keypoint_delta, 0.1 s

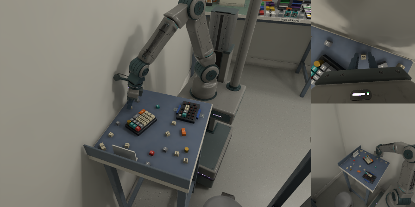R -161 689 776, -31 95 -1, -4 -1 100, 27. Base. Camera 1563, -3 66 75, 100 4 0

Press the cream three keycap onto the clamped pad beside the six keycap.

R500500500499499526501500473 B500500500
